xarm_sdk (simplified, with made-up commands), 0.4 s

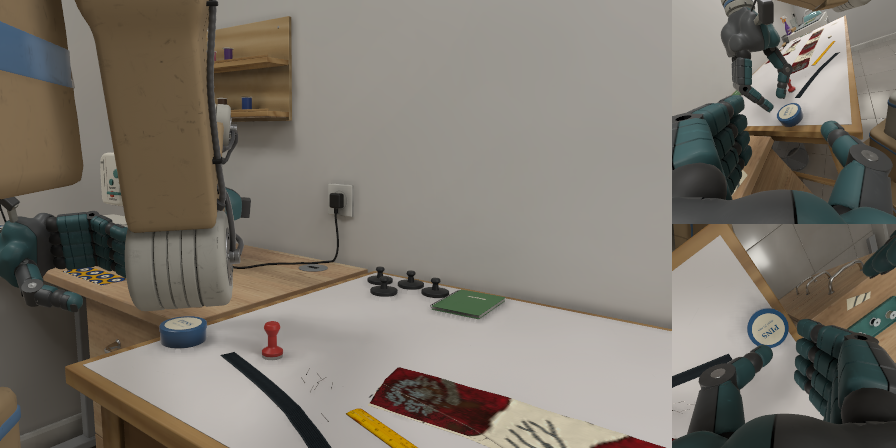R 450 -213 854, 21 11 -97, 96 17 23, 33, tips 0 -31 180, 43 28 183, 14 28 183, -14 28 183, -43 28 183. L 474 -40 867, -29 -93 -24, -84 37 -41, 109, tips 0 69 181, 43 -66 184, 14 -66 184, -14 -66 184, -43 -66 184. Camera -464 -364 1098, 98 -9 -16, -9 -100 1
right.set_servo_cartesian([450.2, -212.5, 853.7, 166.9, -4.0, 101.0])
right.set_gripper_position(182)
right.move_thumb(0.0, -30.7, 180.4)
right.move_index(42.7, 28.5, 183.3)
right.move_middle(14.2, 28.5, 183.3)
right.move_ring(-14.2, 28.5, 183.3)
right.move_little(-42.7, 28.5, 183.3)
left.set_servo_cartesian([474.4, -39.9, 866.5, -120.2, -62.0, -170.2])
left.set_gripper_position(594)
left.move_thumb(0.0, 69.4, 180.6)
left.move_index(42.7, -65.7, 183.8)
left.move_middle(14.2, -65.7, 183.8)
left.move_ring(-14.2, -65.7, 183.8)
left.move_little(-42.7, -65.7, 183.8)

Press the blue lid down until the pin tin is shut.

right.set_servo_cartesian([434.4, -196.8, 852.8, 167.8, -5.4, 101.3])
right.set_gripper_position(185)
right.move_thumb(0.0, -31.6, 179.7)
right.move_index(42.7, 28.6, 183.3)
right.move_middle(14.2, 28.6, 183.3)
right.move_ring(-14.2, 28.6, 183.3)
right.move_little(-42.7, 28.6, 183.3)
left.set_servo_cartesian([483.3, -14.7, 877.9, -120.2, -62.2, -169.5])
left.set_gripper_position(599)
left.move_thumb(0.0, 69.8, 180.6)
left.move_index(42.7, -66.1, 183.8)
left.move_middle(14.2, -66.1, 183.8)
left.move_ring(-14.2, -66.1, 183.8)
left.move_little(-42.7, -66.1, 183.8)
